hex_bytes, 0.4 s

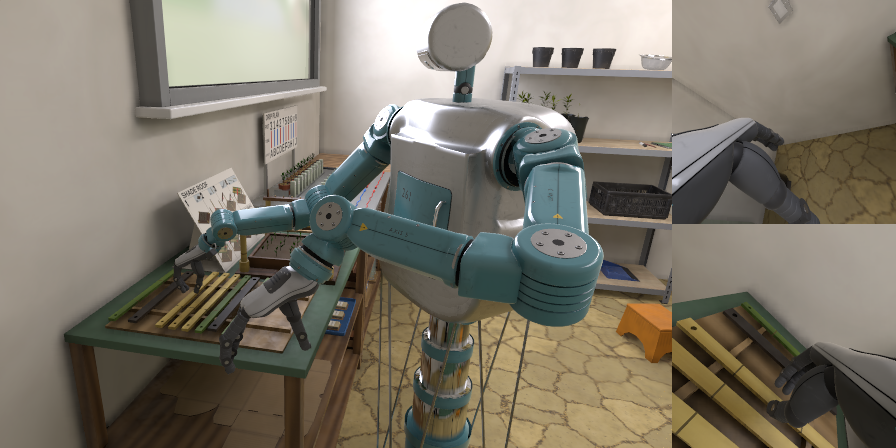R -399 606 1203, 0 100 0, -98 0 20, 20, tips 15 29 124, 21 64 125, 4 64 126. L -90 404 601, 0 100 0, 91 0 41, 96, tips 15 12 123, 21 -106 124, 4 -106 125. Base. Camera 1456, 1 32 95, 100 -3 0

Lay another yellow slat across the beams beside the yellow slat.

80080A8CE7F67F5800C888017D280E8008128057F9812805800800800800800800000800800800800800800800800800800800800
